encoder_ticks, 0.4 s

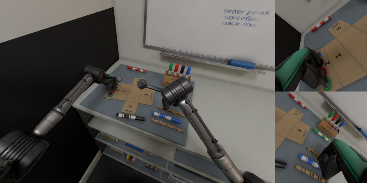R joints 26 17 -29 124 -7 -111 51, 464 -141 84, -1 0 -100, 90 -43 -1, 0, tips 21 45 80, 17 48 124, 6 44 74, -10 40 66, -22 39 60. L joints 52 17 -37 70 29 -63 12, 665 122 5, 1 0 -100, -97 26 -1, 11, tips 17 -29 106, 17 -65 108, 6 -44 75, -10 -41 66, -21 -39 60. Torso joints 236. Base. Head -2 36. Camera 145 -3 491, 72 -3 -69, -3 -100 0
2345,2237,1715,3464,1971,788,2631,0,21,45,80,17,48,124,6,44,74,-10,40,66,-22,39,60,2642,2245,1628,2841,2377,1331,2190,11,17,-29,106,17,-65,108,6,-44,75,-10,-41,66,-21,-39,60,236,0,0,2048,2025,2460

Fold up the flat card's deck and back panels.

2345,2236,1715,3463,1971,788,2631,0,21,44,80,17,48,124,6,44,74,-10,40,66,-22,39,60,2642,2244,1627,2838,2377,1332,2190,5,17,-32,107,18,-58,108,6,-43,75,-10,-41,66,-21,-39,60,236,0,0,2048,2025,2460
